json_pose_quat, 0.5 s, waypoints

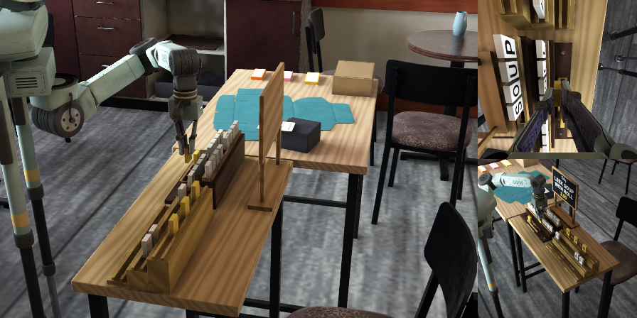R 580 -131 133, 0 -1 -100, -91 41 0, 11. Base. Camera 438 -1716 852, 16 89 -43, 98 -18 0
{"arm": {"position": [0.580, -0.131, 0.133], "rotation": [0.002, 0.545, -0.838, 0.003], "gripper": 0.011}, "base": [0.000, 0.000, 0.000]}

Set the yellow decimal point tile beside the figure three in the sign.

{"arm": {"position": [0.601, -0.047, 0.095], "rotation": [0.001, 0.546, -0.838, 0.000], "gripper": 0.009}}
